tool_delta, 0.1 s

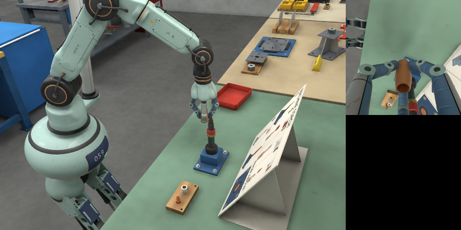R 60 677 994, -1 100 -1, 83 0 -56, 20, tips 0 -18 145, 16 9 145, -16 9 145. Base. Camera 803, -5 55 83, 100 9 0

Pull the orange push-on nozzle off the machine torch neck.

R512489548499501524486t500526485i468481475m532482476
